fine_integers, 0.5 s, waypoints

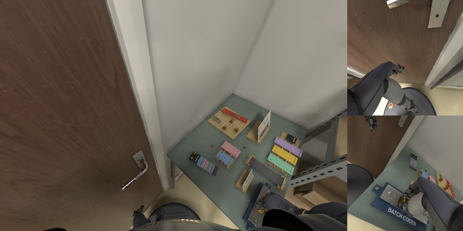R 145 -383 40, 2 2 -100, 76 65 2, 3, tips 16 34 124, 16 60 126, 7 45 63, -10 43 56, -22 42 51. L 166 87 -5, 29 -31 -91, -40 -90 18, 96, tips 15 12 123, 21 -106 124, 4 -106 125, -13 -107 122, -28 -104 102. Base. Camera 128 -5 696, 66 -4 -75, -7 -100 0
14529,-38349,3958,13131,28447,340,314,1561,3442,12416,1573,6029,12570,654,4484,6253,-967,4305,5577,-2201,4167,5091,16581,8727,-523,27924,-5334,5134,9600,1506,1197,12309,2111,-10565,12424,395,-10618,12530,-1255,-10690,12154,-2814,-10438,10221,0,0,0

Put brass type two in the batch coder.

14515,-38340,3976,13130,28446,345,778,1535,3065,12436,1515,6449,12591,646,4471,6323,-976,4327,5565,-2162,4143,5142,16567,8734,-522,27924,-5335,5134,9600,1503,1195,12310,2112,-10563,12425,394,-10616,12531,-1257,-10692,12153,-2815,-10437,10222,4,-3,1
